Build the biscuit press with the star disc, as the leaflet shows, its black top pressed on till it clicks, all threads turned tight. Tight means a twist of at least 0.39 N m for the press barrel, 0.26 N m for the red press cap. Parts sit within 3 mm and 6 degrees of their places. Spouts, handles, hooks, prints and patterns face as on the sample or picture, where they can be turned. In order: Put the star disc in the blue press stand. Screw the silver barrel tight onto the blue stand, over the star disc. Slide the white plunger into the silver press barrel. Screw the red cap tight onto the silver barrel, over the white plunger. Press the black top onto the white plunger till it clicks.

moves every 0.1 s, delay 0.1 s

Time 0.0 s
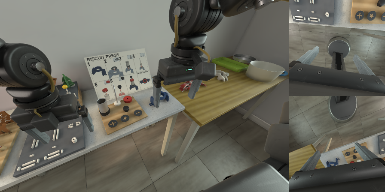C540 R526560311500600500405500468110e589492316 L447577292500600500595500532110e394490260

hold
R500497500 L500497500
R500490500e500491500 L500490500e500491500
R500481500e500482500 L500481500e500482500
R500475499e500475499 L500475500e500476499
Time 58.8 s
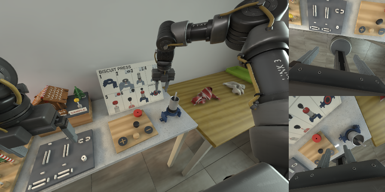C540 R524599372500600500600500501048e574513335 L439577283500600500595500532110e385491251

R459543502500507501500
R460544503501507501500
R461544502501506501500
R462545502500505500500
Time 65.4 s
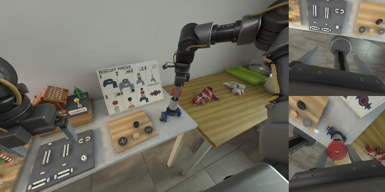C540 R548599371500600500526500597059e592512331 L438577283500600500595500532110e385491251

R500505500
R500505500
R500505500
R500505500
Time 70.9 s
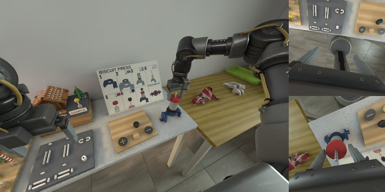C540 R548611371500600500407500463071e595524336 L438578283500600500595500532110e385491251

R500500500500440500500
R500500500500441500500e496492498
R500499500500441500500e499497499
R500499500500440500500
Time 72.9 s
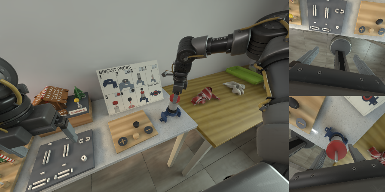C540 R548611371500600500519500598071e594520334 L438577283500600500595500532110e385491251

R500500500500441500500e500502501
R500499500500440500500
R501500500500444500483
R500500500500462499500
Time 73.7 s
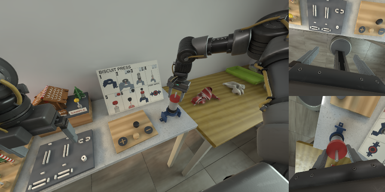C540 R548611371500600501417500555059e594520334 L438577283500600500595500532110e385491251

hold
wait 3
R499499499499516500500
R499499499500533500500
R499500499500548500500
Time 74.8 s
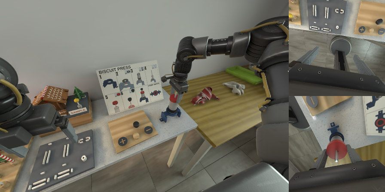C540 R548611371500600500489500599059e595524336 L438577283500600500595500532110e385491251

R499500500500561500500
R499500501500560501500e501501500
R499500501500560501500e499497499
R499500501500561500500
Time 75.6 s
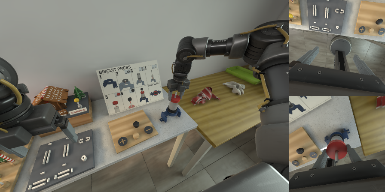C540 R548611371500600500599500512059e595525336 L438577283500600500595500532110e385491251

R500500502501560500500e501498499
R500500502501561500500
R500500502501560500500e500499500
R501500501501560500500e500498499
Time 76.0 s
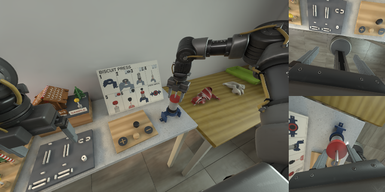C540 R548611371500600500576500435059e595525336 L438577283500600500595500532110e385491252

R501500501501560500500e499496499
R501500501501559500500
R501500501501560499500e501503501
R501500501501560499500e498497499
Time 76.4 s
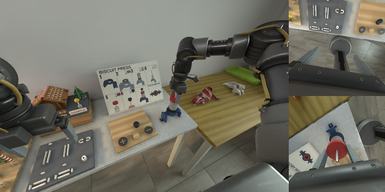C540 R548611371500600500493500400059e596526336 L439578283500600500595500532110e385491251

R501500500500560499500
R501500500500559499500e501501500
R501500500500559499500e499498500
R501500500500559499500e498495499
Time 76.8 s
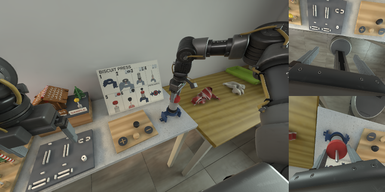C540 R548611371500600500428500430059e596526336 L439577283500600500595500532110e385491251

R501500500500556499512
R500499499500537499500
R500499499500514499500
R500499499500489499500
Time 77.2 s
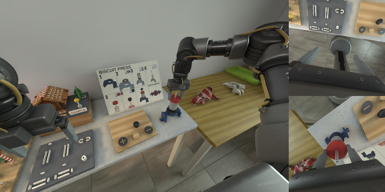C540 R548611371500600500400500495060e596526336 L438577283500600500595500532110e385491251

R500500500500470500500
R500500500500454500500e498493498
R500500500500445500500
R500500500500441500500
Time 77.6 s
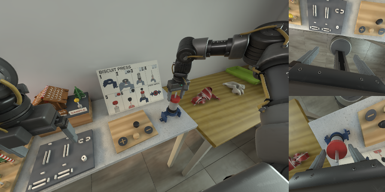C540 R549611371500600500407500462071e596525336 L438577283500600500595500532110e385491251

R500500500500440500500e497492498
R500500500500440500500
R500499500500440500500
R500499500500440500500e499500500
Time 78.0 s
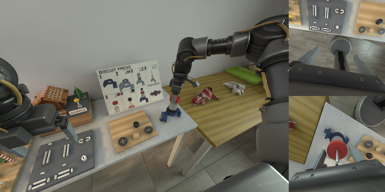C540 R548612371500600500465500406071e594522335 L438578283500600500595500532110e385491251

R500500500500441500500
R500501499500441500500
R500500500500441500500e500500500
R500499500500440500500
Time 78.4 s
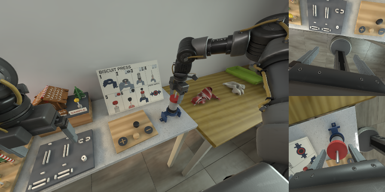C540 R548611371500600500545500411071e594521335 L438577283500600500595500532110e385491251

R500500500500440500500
R500500500500440500500e500502501
R500500499500440500500
R500500500500441500500
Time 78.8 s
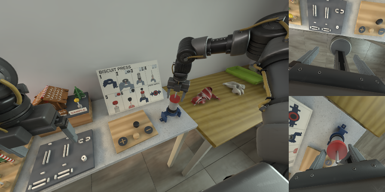C540 R548611371500600500597500474071e594521335 L438577283500600500595500532110e385491251

R500499500501440500500e500500500
R500500500500440500500
R500500499500440500500
R500500500500440500500e500500500
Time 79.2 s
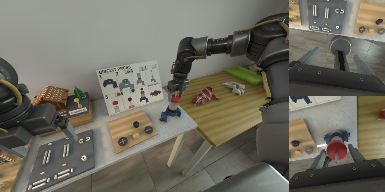C540 R548611371500600500579500562071e594521335 L438577283500600500595500532110e385491251

R500499500500440500500
R500500500500441500500
R500500500500440500500e501502501
R500500499500440500500
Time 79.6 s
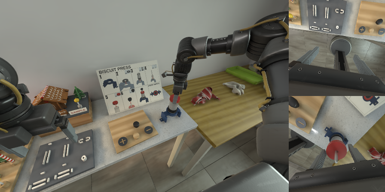C540 R548611371500600500507500600071e594521335 L438577283500600500595500532110e385491251

R500500500500441500500
R500500500500441500500e499500500
R500500500500444499483
R500500500500462500500
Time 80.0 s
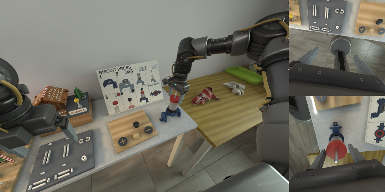C540 R548612371500600500440500580071e594521335 L438578283500600500595500532110e385491251

R500499500500483500500
hold
hold
hold
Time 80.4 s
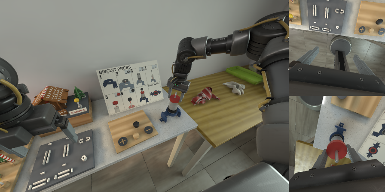C540 R548611371500600500416500554059e593520335 L438577283500600500595500532110e385491251

R500500500500500500495
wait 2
R500500500500516500500
R500500500500533500500
R500500500500548500500
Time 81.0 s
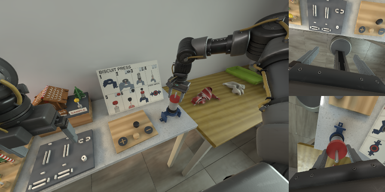C540 R548611371500600500424500565059e594521335 L438577283500600500595500532110e385491251

R499500500500554500500
R499500500500558500500
R499500500500559500500
R499500500500561500500
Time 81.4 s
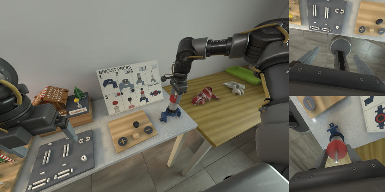C540 R548612371500600500499500600059e595525336 L438577283500600500595500532110e385491251

R499500500501561500500e501501500
R499500501501560500500e500495498
R499500501500559500500
R499500501501560500500e501502500
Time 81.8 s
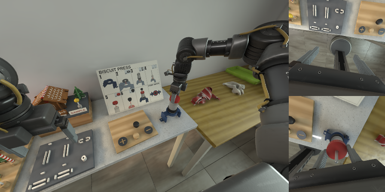C540 R548612371500600500566500575059e595525336 L438577283500600500595500532110e385491252

R500500500500484500500
hold
hold
hold
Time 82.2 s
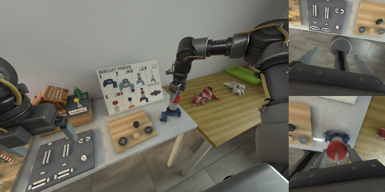C540 R548611371500600500563500577059e595524336 L439577283500600500595500532110e385491251

hold
R501500499500506500504
R501500499500513500500
R501500499500521500500
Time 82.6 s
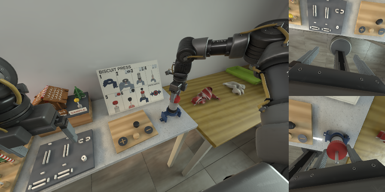C540 R548611371500600500567500575059e595524335 L439577283500600500595500532110e385491251

R501500499500526500500
R501500499500527500500
R501500499500525500500e498497500
R500500499500520500500
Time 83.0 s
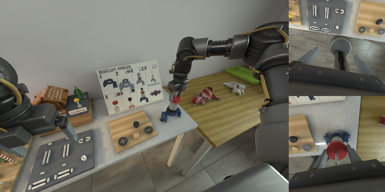C540 R548611371500600500587500550059e596526336 L438577283500600500595500532110e385491251

R500500499500517500500
R500500500500515500500
R500500500500512500500
hold
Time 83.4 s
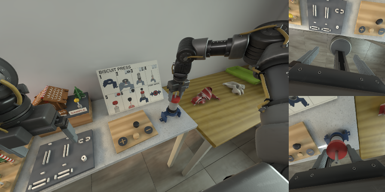C540 R548612371500600500594500535060e595525336 L438578283500600500595500532110e385491251

hold
hold
R500500500500504500513
hold
hold
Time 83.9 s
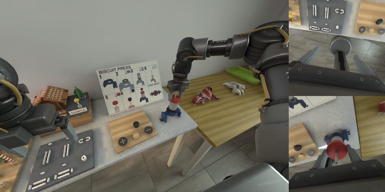C540 R548612371500600500595500532062e596525336 L438577283500600500595500532110e385491251

hold
hold
hold
R500497500
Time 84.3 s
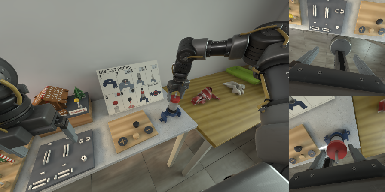C540 R548612371500600500595500530073e596526336 L438577283500600500595500532110e385491251

R500492500
R499483500
R499472499e496480493
R496463498e491469489
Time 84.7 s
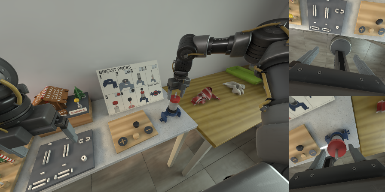C540 R548606371500600500596500530073e595522334 L438577283500600500595500532110e385491251

R490459496e487467488
R481466492
R473481489
R464499486e474488502
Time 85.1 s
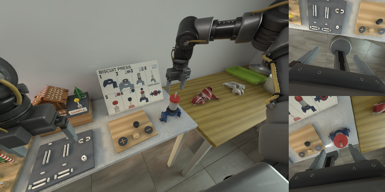C540 R542592368500600500596500530073e590511332 L438577283500600500595500532110e385491252

R456514484e468494506
R453524482500500500483
R452530481
R454532482
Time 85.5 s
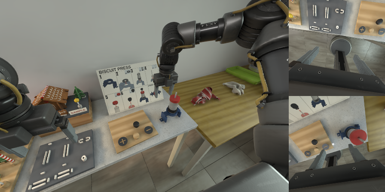C540 R526599362500600500596500530069e580511333 L438577283500600500595500532110e385491251

R456535483
R457536483
R457537483
R459539484e458523508
